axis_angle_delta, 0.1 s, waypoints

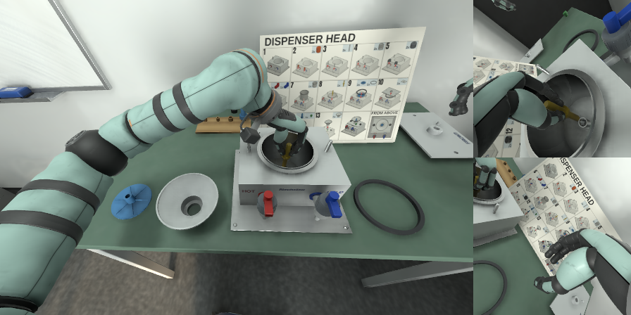R 529 -310 221, -1 1 -100, 91 42 -1, 32, tips 12 17 104, 20 61 105, 5 61 106. L 542 -46 104, 2 -4 -100, -31 95 -5, 3, tips 13 -30 104, 20 -47 105, 6 -45 105. Base. Camera 258 13 392, 65 14 -75, 15 -99 -5

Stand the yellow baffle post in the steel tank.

right position: 0.0 0.0 0.0; rotation: 0.52 -0.79 0.31 0.2; gripper: 3.3; thumb: 0.0 0.0 0.0; index: 0.0 0.1 -0.1
left position: 0.0 0.0 -1.2; rotation: 0.52 0.45 0.72 0.1; gripper: 0.1; thumb: 0.1 -0.8 -0.2; index: -0.1 0.4 -0.1; middle: 0.0 0.3 -0.2
base: 0.1 0.0 0.0
